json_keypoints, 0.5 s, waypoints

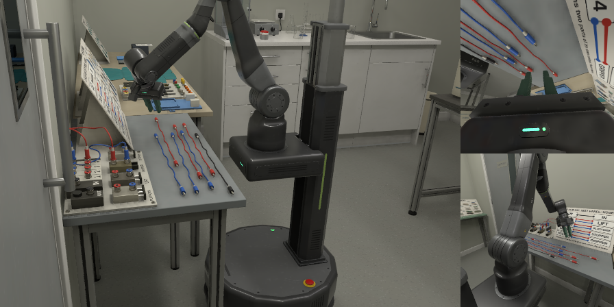R 458 -131 106, -28 -44 -86, 84 -54 0, 23. Base. Camera 650 1490 590, -27 -89 -38, -96 28 4
{"arm": {"points": [491.8, -78.6, 209.1, 439.6, -119.1, 106.5, 476.3, -142.5, 106.4]}, "base": [0.0, 0.0, 0.000]}

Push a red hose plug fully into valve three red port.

{"arm": {"points": [434.4, -146.2, 150.8, 411.9, -239.1, 75.1, 455.4, -239.6, 75.2]}, "base": [0.0, 0.1, 0.000]}
